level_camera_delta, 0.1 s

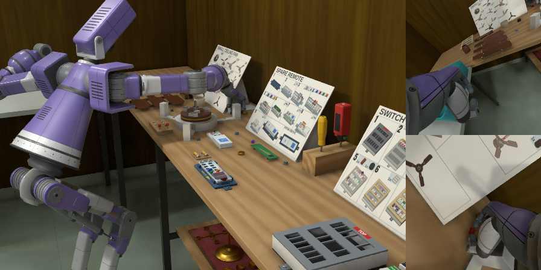R 140 694 2212, 3 98 -21, 81 10 58, 9, tips 18 30 106, 18 64 108, 6 44 74, -10 40 66. L -686 568 2368, 0 100 0, -72 0 -70, 7, tips 17 -31 106, 18 -63 108, 6 -43 74, -10 -41 66. Base. Camera 696, -1 34 94, 100 3 0

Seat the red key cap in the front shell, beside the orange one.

R500500501500500500493t500505500i500495500m500500500r500500500 L500500500500500500501t500501501i500500500m500500500r500500500 B500500500
